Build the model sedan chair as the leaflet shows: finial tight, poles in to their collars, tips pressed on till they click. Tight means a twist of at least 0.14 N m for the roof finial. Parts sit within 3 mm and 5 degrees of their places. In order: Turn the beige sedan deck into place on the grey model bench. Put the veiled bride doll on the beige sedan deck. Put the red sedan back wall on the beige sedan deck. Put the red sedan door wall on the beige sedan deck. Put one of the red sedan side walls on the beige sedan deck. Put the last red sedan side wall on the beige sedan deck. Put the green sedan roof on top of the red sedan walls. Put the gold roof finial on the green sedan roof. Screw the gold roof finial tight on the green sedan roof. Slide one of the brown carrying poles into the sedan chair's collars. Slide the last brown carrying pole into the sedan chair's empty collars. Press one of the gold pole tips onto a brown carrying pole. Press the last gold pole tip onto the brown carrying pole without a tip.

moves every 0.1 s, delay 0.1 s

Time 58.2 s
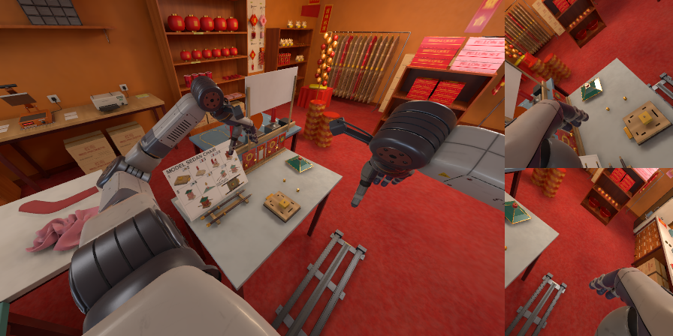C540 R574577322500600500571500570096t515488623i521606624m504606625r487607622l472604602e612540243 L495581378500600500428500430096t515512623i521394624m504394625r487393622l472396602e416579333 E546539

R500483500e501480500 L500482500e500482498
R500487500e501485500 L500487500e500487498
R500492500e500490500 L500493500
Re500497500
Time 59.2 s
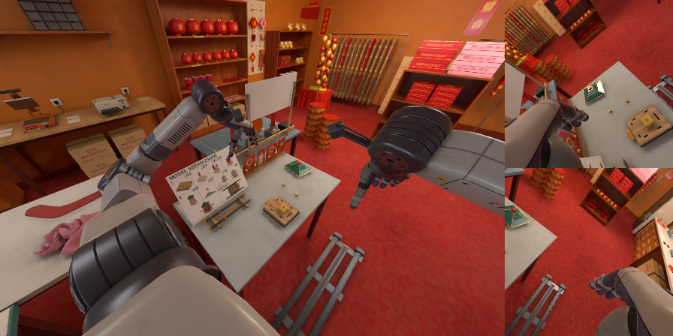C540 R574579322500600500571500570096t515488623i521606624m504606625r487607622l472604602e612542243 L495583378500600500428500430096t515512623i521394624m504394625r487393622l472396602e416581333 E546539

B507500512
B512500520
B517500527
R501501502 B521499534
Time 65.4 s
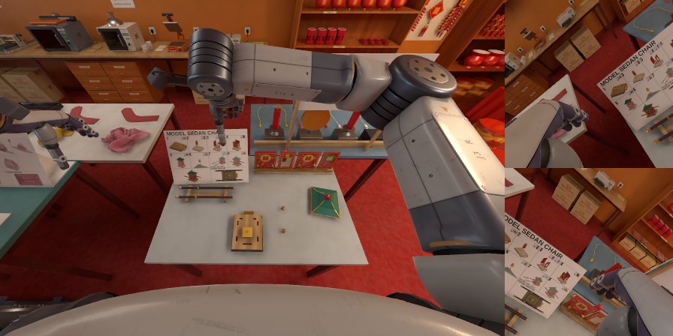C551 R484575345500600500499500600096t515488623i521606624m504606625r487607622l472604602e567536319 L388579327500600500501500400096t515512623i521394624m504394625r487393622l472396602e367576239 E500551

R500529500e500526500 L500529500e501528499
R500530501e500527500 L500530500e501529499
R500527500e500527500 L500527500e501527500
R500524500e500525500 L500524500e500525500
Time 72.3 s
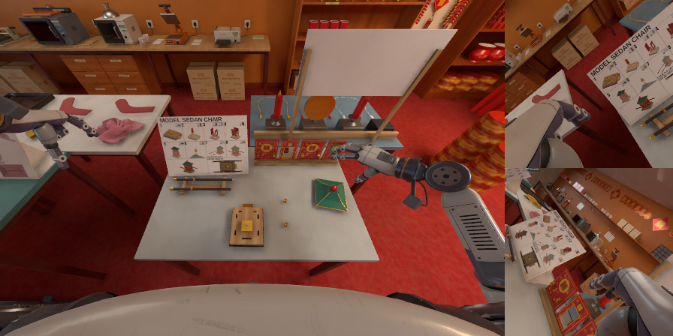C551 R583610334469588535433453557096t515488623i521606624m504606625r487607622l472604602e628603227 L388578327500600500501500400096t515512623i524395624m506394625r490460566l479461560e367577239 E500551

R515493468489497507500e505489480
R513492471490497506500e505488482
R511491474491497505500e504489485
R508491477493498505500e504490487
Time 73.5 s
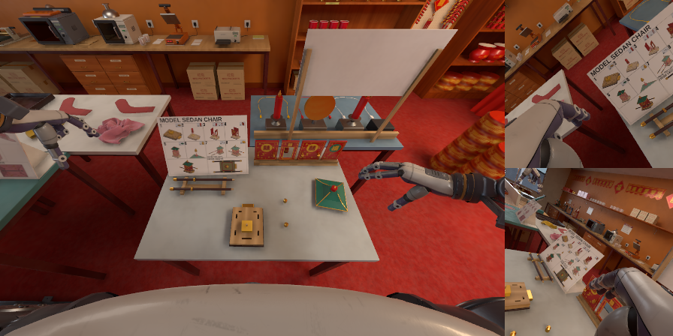C551 R591602310453588510435458564096t515488623i521606624m504606625r487607622l472604602e631595215 L388578327500600500501500400096t515512623i524395624m506394625r490460566l479461560e367577239 E500551

hold
hold
L501500501t500499500i500501500m500501500
L505500506t500488501i500515501m500512500
L510500512
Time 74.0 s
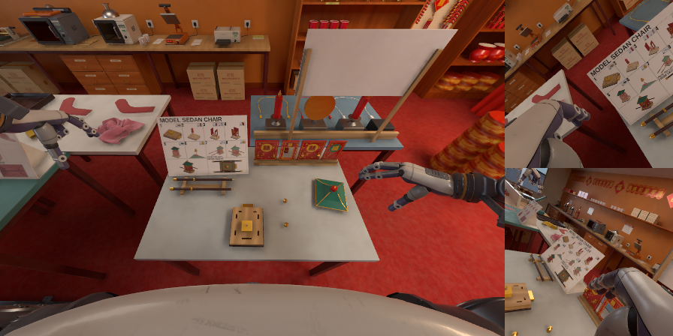C551 R591602310453587510435458564096t515488623i521606624m504606625r487607622l472604602e631595215 L389578327500600500501500400096t515512623i524395624m506394625r490460566l479461560e367576239 E500551

L513499516t500486501i500513500m500512500
L514500516t500495500i500504500m500505500
L514500516t500495500i500502500m500505500e494466503
L512500515t500497500i500502500m500501500e497475507
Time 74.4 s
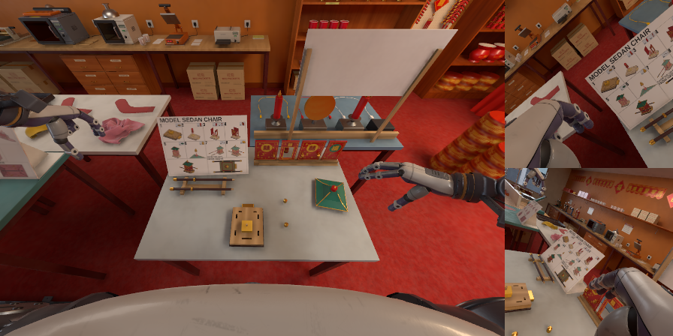C551 R591602310453587510435458564096t515488623i521606624m504606625r487607622l472604602e631595215 L393578333500600500501500400073t515498624i524411625m506408625r490460566l479461560e365567240 E500551

L513500516t500491500i500505500m500503500r500500499l500499498e501494517
L518500522t500496500i500502500r500500499l500500499e508520535
L524501529t500501500i500499500r501500500
L528500533t500503500r500500501l500500501
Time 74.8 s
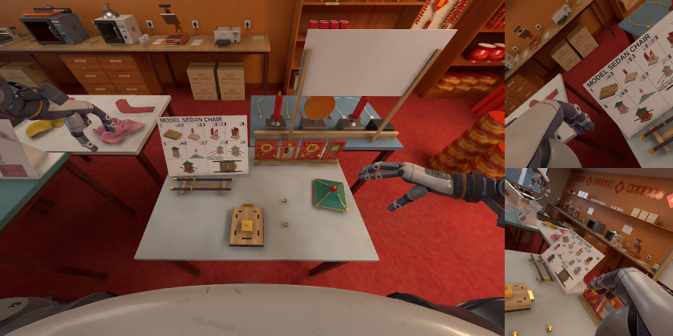C551 R591602310453587510435458564096t515488623i521606624m504606625r487607622l472604602e631595215 L398578339500600500501500400064t515491624i524415625m506411625r490460565l479461559e365563247 E500551

L535500537
L545499541t500501500
L554499539
L561500533
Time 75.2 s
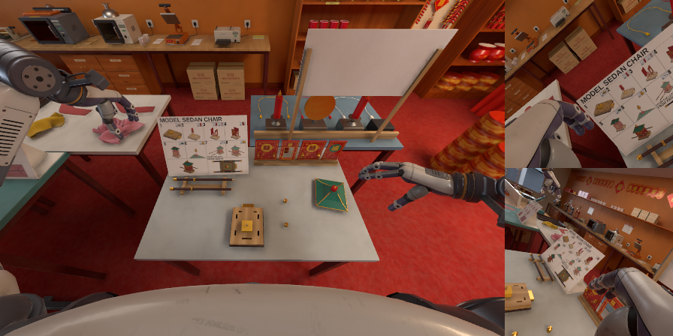C551 R591602310453588510435458564096t515488623i521606624m504606625r487607622l472604602e631595215 L411578353500600500501500400067t515494624i524412625m506411625r490460566l478461560e374574270 E500551

L565501522
L569501510
L569503498
L569507489500501500500
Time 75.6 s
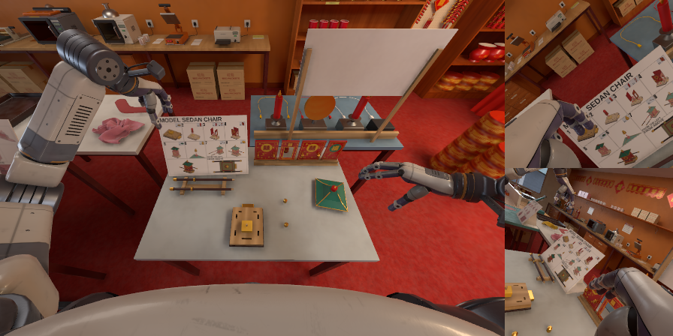C552 R591602310453588510435458564096t515488623i521606624m504606625r487607622l472604602e631595215 L435579363500600500501500400068t515494624i524412625m506411625r490460566l478461560e389578289 E500551

L564516482500501500500
L558525476e523512512
L549535471e515516503
L541543467e511522496
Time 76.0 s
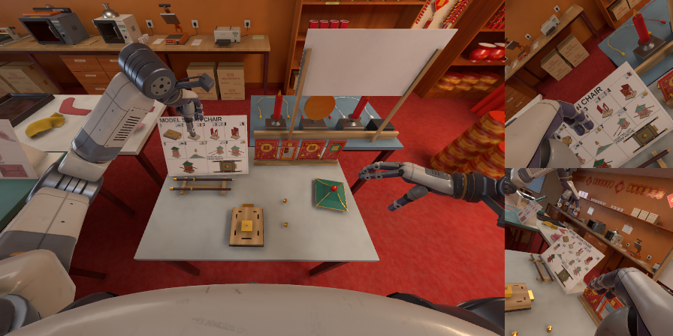C551 R591602310453587510435458564096t515488623i521606624m504606625r487607622l472604602e631595215 L461584357500600500500500400068t515494624i524412625m506411625r490460566l478461560e401582298 E500551

L533550465e509529490
L528554463
L526556463
L525557462
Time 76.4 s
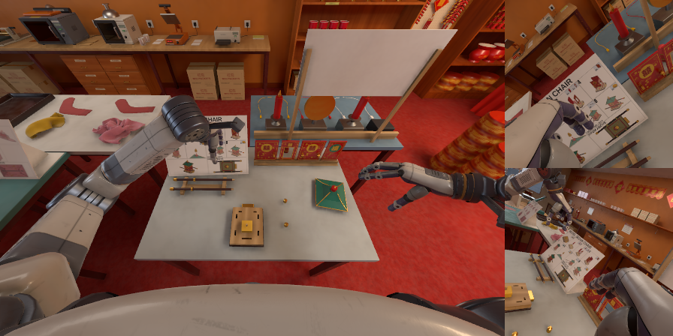C551 R591602310453587510435458564096t515488623i521606624m504606625r487607622l472604602e631595215 L475602344500600500500500400068t515494624i524412625m506411625r490460566l478461560e405592295 E500551

L524557462500501500500
L524557462
L524557462e509528479
L525556463
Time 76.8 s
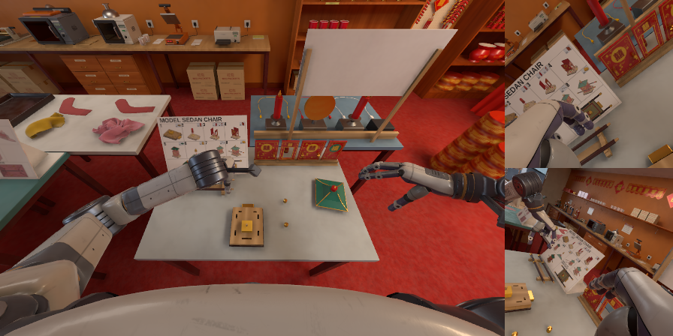C551 R591602310453587510435458564096t515488623i521606624m504606625r487607622l472604602e631595215 L484624330500600500500500400068t515494624i524412625m506411625r490460566l478461560e408605287 E500551

L523555464
L522555465
L518549471
L514542478e507514484
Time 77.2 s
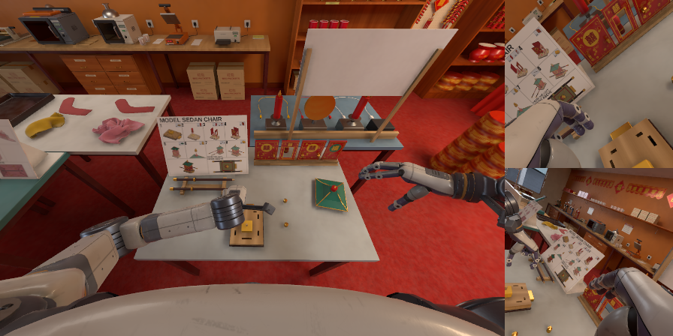C551 R591602310453587510435458564096t515488623i521606624m504606625r487607622l472604602e631595215 L494646316500600500500500400068t515494624i524412625m506411625r490460566l478461560e413615278 E500551

L508531487
L503520494
L501510498
hold
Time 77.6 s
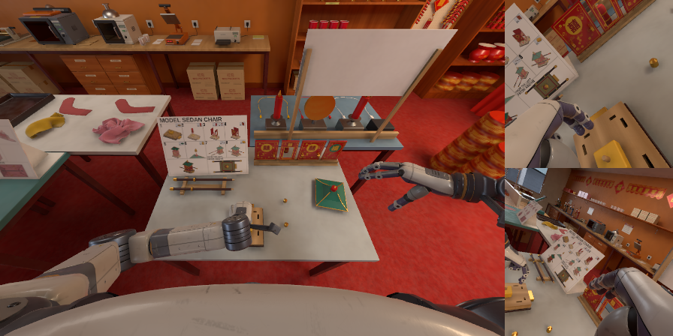C551 R591602310453587510435458564096t515488623i521606624m504606625r487607622l472604602e631595215 L498659310500600500500500400068t515494624i524412625m506411625r490460566l478461560e415619273 E500551

L500501500
hold
hold
L500508501
L500515501
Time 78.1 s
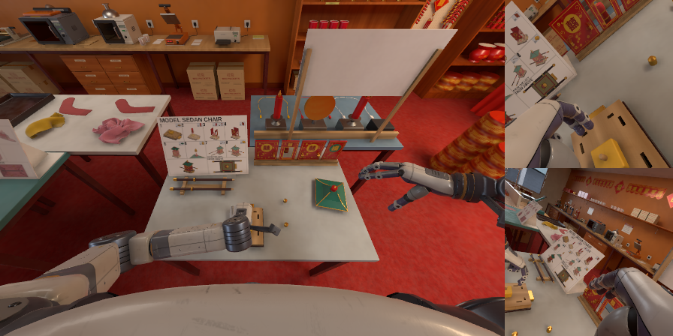C551 R591602310453587510435458564096t515488623i521606624m504606625r487607622l472604602e631595215 L498660310500600500499500400068t515494624i524412625m506411625r490460566l478461560e415620273 E500551

L500520500
L500517500
L499515500
L500512500
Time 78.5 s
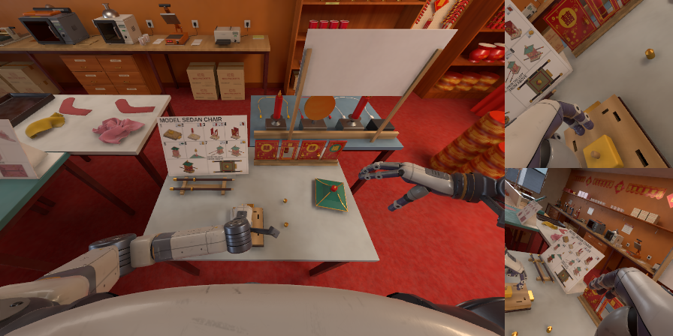C551 R591602310453587510435458564096t515488623i521606624m504606625r487607622l472604602e631595215 L498666310500600500499500400068t515494624i524412625m506411625r490460566l478461560e415621271 E500551

L500509500
hold
L500502500
hold
